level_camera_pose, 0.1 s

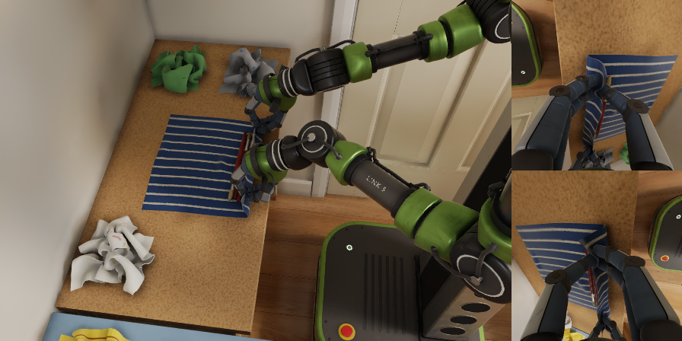R -17 889 750, -34 94 5, 93 35 -13, 0, tips 0 -6 146, 12 3 147, -12 5 148. L -44 890 561, -35 94 4, -93 -35 13, 0, tips 0 7 146, 12 -2 147, -12 -5 148. Base. Camera 1697, -2 82 57, 100 3 0
R496722437466594505593535487000t500500500i500500500m500500500 L489723390465594504407465513000t500500500i500500500m500500500 B500500500

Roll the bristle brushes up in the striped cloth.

R492722438478597504597522487000t500523487i500483492m500480490 L485722391478597503404477514000t500477487i500518491m500521490
